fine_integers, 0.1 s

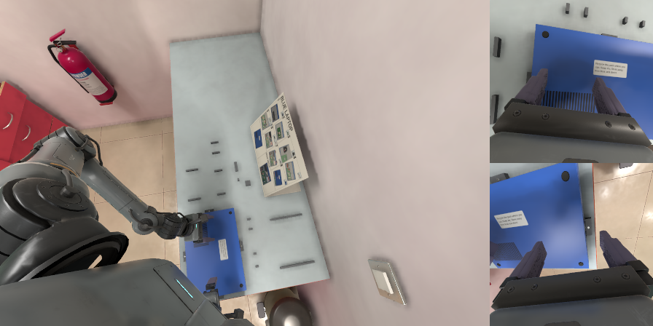R -11 -3 90, 11 14 -98, -62 -76 -18, 94. L 143 179 72, 35 -38 -86, -68 -73 5, 79. Base. Head 41 69. Camera 202 36 955, 27 24 -93, 65 -76 0
-1122,-326,9046,-28001,9950,-894,9400,14332,17867,7219,26246,-10212,6983,7908,0,0,0,7095,12012

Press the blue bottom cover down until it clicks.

-2434,-1902,10912,-28021,9961,-913,9400,11372,14014,7070,26035,-11719,6357,4628,-5,-19,0,7115,12006
